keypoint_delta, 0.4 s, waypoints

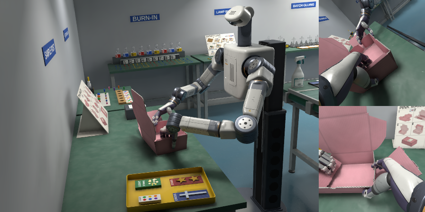R -14 674 1729, 1 74 -67, -100 -5 -7, 85, tips 16 1 125, 21 97 126, 4 104 124, -12 109 120, -28 106 101. L 16 700 1501, -5 98 19, 23 20 -95, 37, tips 15 -20 124, 21 -73 125, 4 -72 125, -13 -73 121, -28 -75 109. Base. Camera 1544, -2 31 95, 100 7 0

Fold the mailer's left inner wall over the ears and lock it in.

R498501500511501500489499498t501477493i500518493m500511496r500507496l500507495 L500500500499499504501501496t500498500i500502500m500500500r500500500l500500500 B500500500
